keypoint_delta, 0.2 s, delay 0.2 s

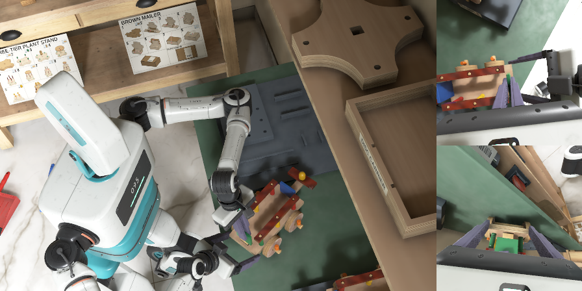R -115 1526 688, 49 70 53, -74 0 67, 110. L -99 1459 699, 13 98 -12, -68 0 -74, 8. Base. Camera 1587, -10 81 57, 99 12 0

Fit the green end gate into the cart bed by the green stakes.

R500500500492499506507499493 L502508500504501506494501495 B500500500
